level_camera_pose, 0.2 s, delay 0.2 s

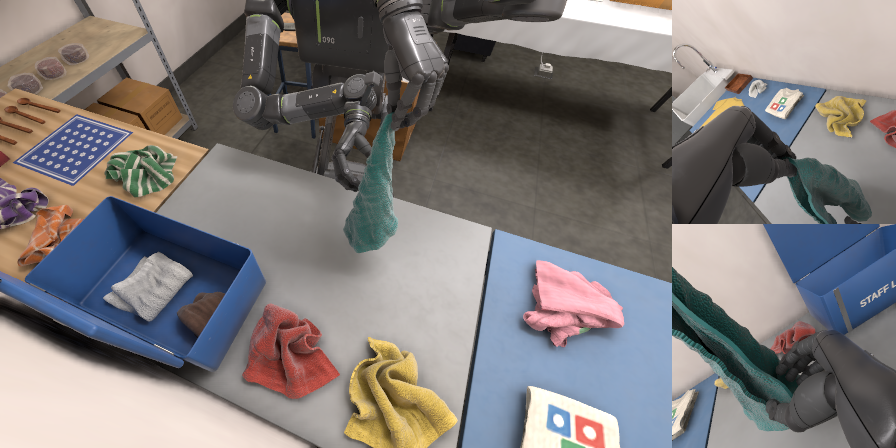R 66 530 463, 48 40 -78, -85 0 -53, 31, tips 15 24 124, 21 70 125, 4 70 125, -13 70 122, -28 72 109. L 95 326 410, -10 98 -16, -54 8 84, 0, tips 14 -40 126, 20 -53 126, 4 -51 127, -13 -47 122, -28 -49 109. Base. Camera 1514, 0 84 54, 100 0 0
R516633366548540422415500447031t500500500i500500500m500500500r500500500l500500500 L524582353490598484446508584000t500500500i500500500m500500500r500500500l500500500 B500500500

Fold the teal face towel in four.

R516633366549540422415500447031r500501500l500501500 L524581353490598484446508584000t504471489i499518493m501508496r500499500
